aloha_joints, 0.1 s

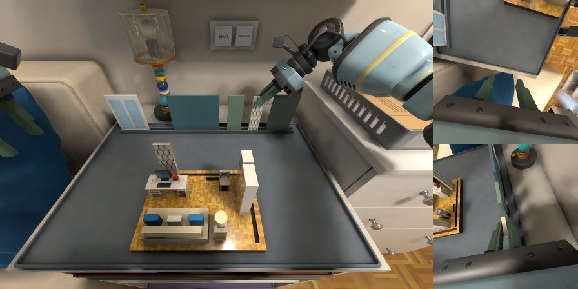R joints 129 27 -89 53 -52 79 -65, 673 -135 138, 0 64 -77, 100 0 0, 11. L joints -25 112 85 112 -70 108 -43, 431 358 197, 1 0 -100, -100 0 -1, 45. Torso joints 319. Base. Head 0 45. Camera 223 0 392, 71 0 -71, 0 -100 0
[-0.443, 1.960, 1.480, 1.947, -1.214, 1.878, -0.756, 0.41, 2.260, 0.476, -1.545, 0.933, -0.909, 1.377, -1.128, 0.10, 0.319, 0.000, 0.000, 0.000, 0.000, 0.787]

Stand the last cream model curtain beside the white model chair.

[-0.443, 1.960, 1.480, 1.947, -1.214, 1.878, -0.756, 0.41, 2.260, 0.476, -1.545, 0.933, -0.909, 1.377, -1.128, 0.04, 0.319, 0.000, 0.000, 0.000, 0.000, 0.786]
